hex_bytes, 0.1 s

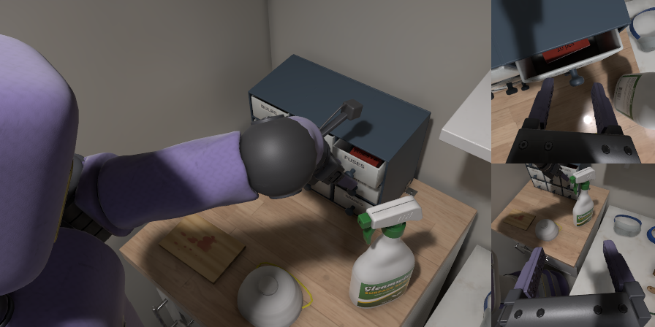R 37 440 88, 22 47 85, 97 -7 -21, 68. L 105 653 532, 56 79 24, 40 0 -92, 44. Camera 822, -7 75 65, 100 10 0

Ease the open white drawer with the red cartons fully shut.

80080080080080080000082F7E48258008008005A5
